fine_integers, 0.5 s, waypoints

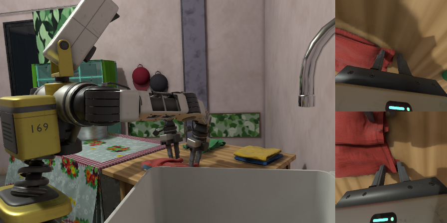R 578 -55 18, -6 23 -97, 100 6 -5, 33. L 576 67 18, -4 -21 -98, 100 6 -6, 34. Base. Camera -309 -838 400, 68 72 -12, 72 -69 -5
57803,-5508,1780,-20152,-21281,-1915,3261,57614,6716,1770,20671,22007,-2735,3448,0,0,0

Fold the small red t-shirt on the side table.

57716,-5473,1286,-20163,-21283,-1913,3262,57615,6691,1159,20677,22006,-2736,3448,28,1,-3
